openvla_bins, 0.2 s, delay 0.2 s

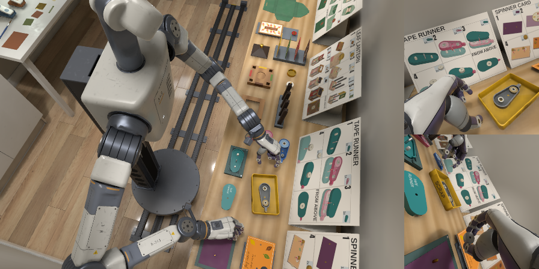R 122 376 1000, 52 60 61, 83 -53 -19, 20, tips 15 29 124, 24 64 125, 7 64 125, -10 42 56, -22 42 51. L 281 123 1116, 1 78 62, -95 -19 25, 34, tips 15 -13 124, 15 -80 126, 6 -44 74, -10 -40 66, -21 -39 60. Base. Camera 1942, 0 -45 -89

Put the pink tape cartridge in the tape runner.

128 128 128 128 128 128 14 128 128 128 128 128 128 128 128 128 128 128 128 128 128 128 130 98 144 150 169 171 91 128 128 128 128 128 128 128 128 128 128 128 128 128 128 128 128 128 128
